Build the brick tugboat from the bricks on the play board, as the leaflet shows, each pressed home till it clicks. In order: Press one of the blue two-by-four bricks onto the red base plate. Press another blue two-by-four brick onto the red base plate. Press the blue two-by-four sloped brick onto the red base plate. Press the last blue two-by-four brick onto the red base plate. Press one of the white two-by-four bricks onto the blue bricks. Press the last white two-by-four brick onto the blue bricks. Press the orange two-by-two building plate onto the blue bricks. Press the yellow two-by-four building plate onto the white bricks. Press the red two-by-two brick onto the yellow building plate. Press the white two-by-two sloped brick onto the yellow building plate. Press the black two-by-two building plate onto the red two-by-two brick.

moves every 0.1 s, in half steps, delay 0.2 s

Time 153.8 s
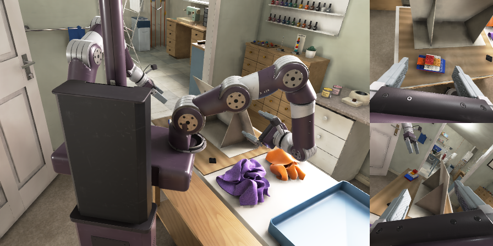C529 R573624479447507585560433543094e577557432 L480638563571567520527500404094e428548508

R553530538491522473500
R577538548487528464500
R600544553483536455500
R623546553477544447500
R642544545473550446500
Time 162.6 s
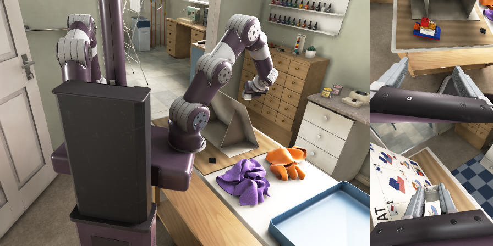C529 R581620546493567574600499510030e546534471 L446647543571568520527500404094e408546502

R404460509490496500500
R400470510492490500500
R394478511496488501500
R394490513500486502500
R395502517504484501500
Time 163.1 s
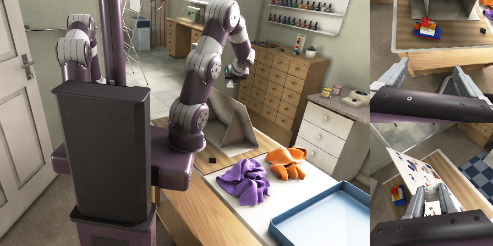C529 R557608550493571570599499510030e528524465 L446647543571568520527500404094e408546502

R402522518504486501500
R408540518504488501500
R416558517502492502500
R422572516498494500500e489522555
R429580514496494499500e489530566
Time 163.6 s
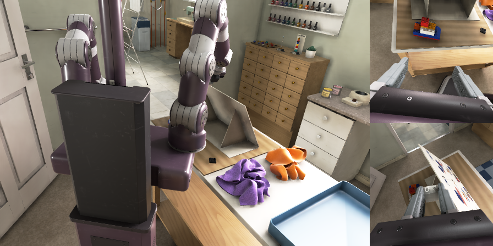C529 R531611555485570570598499521030e520523467 L446647543571568520527500404094e408546502

R435584513496496499500e486536570
R439588512496498499500e482546571
R443590511493498497500e478552572
R445592511493498497500e475556570
R447592511496498499500e473560571
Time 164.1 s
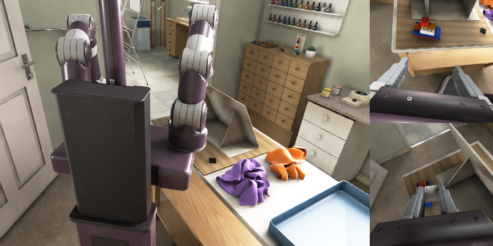C529 R513632559483573567597500525030e516532483 L446647543571568520527500404094e408546502

R457584509496498499500
R466572505
R476554503
R486534501500500500500
R496516499
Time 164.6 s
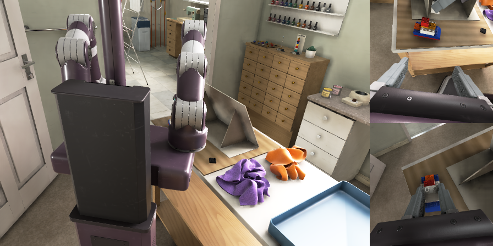C529 R501655562483576562596500527030e510546499 L446647543571568520527500404094e408546502

R500504498
hold
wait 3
R502500498
hold
R502498498
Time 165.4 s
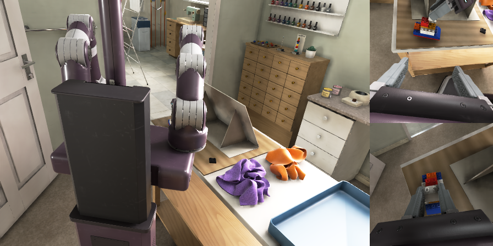C529 R499659562483576562596500527030e509550502 L446647543571567520527500404094e408546502

hold
R502498498
hold
R501502496
R501508494
R500520492
R501528494
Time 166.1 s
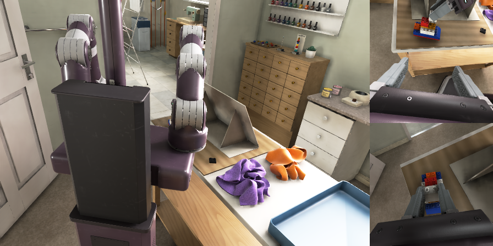C529 R499660562483576562596500527030e509550502 L446647543571567520527500404094e408546502

R501526496
R501520496
R500514500
R500506502
hold
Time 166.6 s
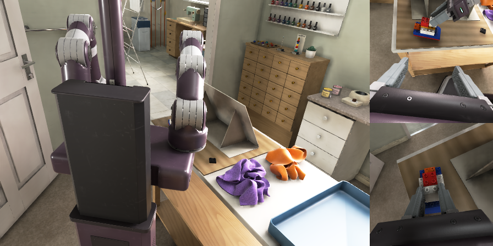C529 R499666561483576562596500527030e509555505 L446647543571568520527500404094e408546502

R500500498
R498500498
hold
R500500498
hold
R500506498498500500500
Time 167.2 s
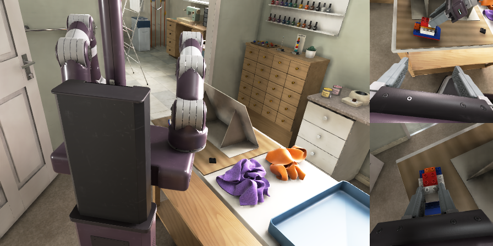C529 R499667562483576562596500526030e509556506 L446647543571568520527500404094e408546502

R500512498
R500516498
R500518498 L500500500
R500518498
R500520498496500501500
hold
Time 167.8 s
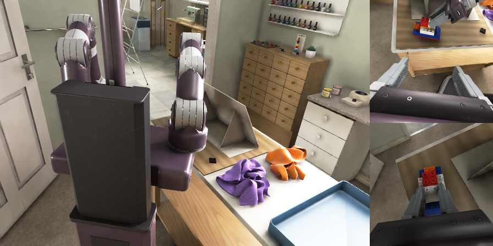C529 R499668562483576562596500526030e509557507 L446647542571567520527500404094e408546502

hold
R502510498498500500500
R502502498500500500500
R502500498
R500500498500500500510
hold
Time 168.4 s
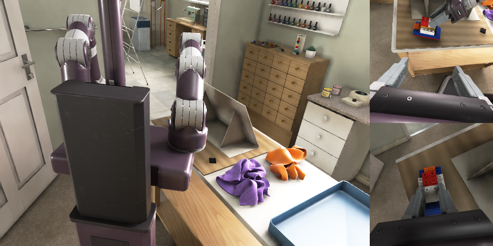C529 R499668562483576563596500526030e509557507 L446647543571567520527500404094e408546502

hold
hold
R502496498 L502498498500500500460
R501490496 L507494493500502500460
R503480493 L516488487500502500460
R505464487 L532488475500504500490
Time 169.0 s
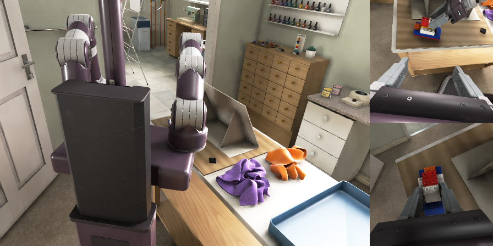C529 R499668562483576563596500526040e509557507 L446647543571567520527500404089e408546502

R511446482 L550490465500506500500
R517430474502498500500 L571496457502508498500
R524418467504496501500 L584504453502508498500
R533414461504496501500 L590514449500508498500
R541414459504496501500 L592516449500508498500
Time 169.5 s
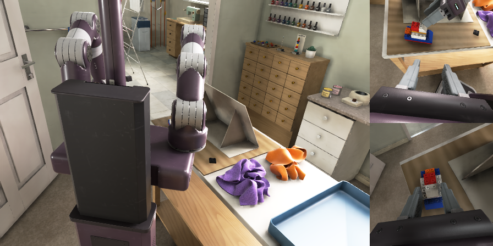C529 R501657558483576563596500527040e510547500 L456645536572567517523500403048e414543498

R544416456504494501500 L592518451502508498500
R544416456505494503500 L590518451502508498500
R546414454505494503500 L592520449500508498500
R546416454505494503500 L592518449500508498500
R546416454505494503500 L592518451502510498500
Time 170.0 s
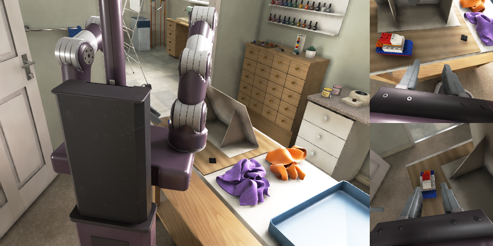C529 R511635547479572566595500531040e517530480 L480650524574566512516500401048e429547495

R544418456505494503500e495470413 L590518451502510498500
R539426462504496501500e489478423 L590518451500508498500
R534436465504496501500e485484438 L592518449500508498500
R524452475e488490462 L590518451502508498500
R515470485500496500500e491496477 L590520451502508498500
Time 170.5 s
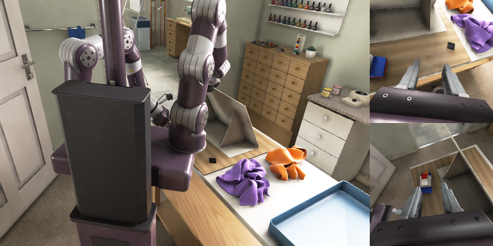C529 R523614536474568569594500535040e518521457 L505655511575566506508500400048e446553490

R507484495500498500500e496500491 L589522454500508498500
R502494498e500500498 L587526456500508498500
Re500500500 L576530462502506498500
L561530469501504496500
L543524479500504498500
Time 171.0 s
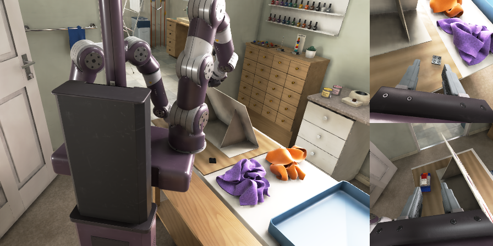C529 R528606533473567569593500537040e516519451 L529661499576565500501500400048e461561483

L524516489
L509510496
L502502498
hold
hold
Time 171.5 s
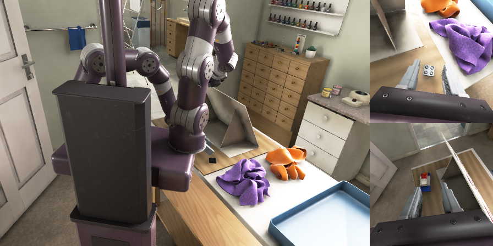C529 R528607533473567569593500537040e516519451 L540667494576565498498500400048e468568481

hold
hold
R496498499
hold
R496498499
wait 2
Re506490509 L504510499
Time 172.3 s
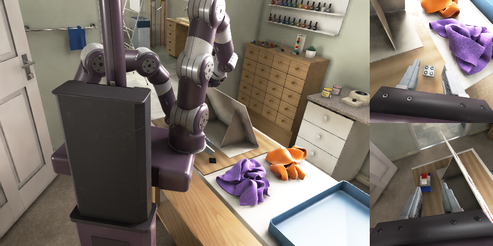C529 R527607533473567569593500537040e516519451 L540667494576565498498500400048e468568481

L508522498
L512536500500500498500
L514546499
L514542497
L512534498
L508522498
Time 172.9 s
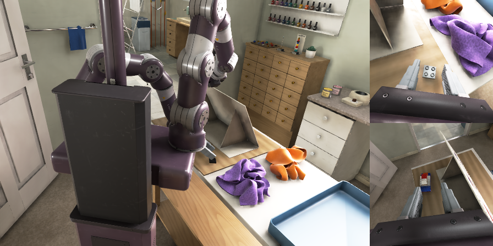C529 R527607533473567569593500537040e517518452 L543674494577564498498499400048e471575482

L502512498
L500504498
hold
hold
L498498498502502500460
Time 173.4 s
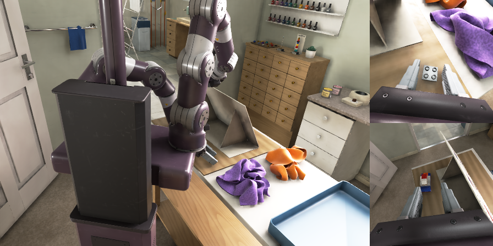C529 R527607533473567569593500537040e517518452 L545680494577564498498500400048e473581482

L498498498502502500460
L498498500500500500460
L498500500500500500490
L498500498500500500490
L498498498500500500490
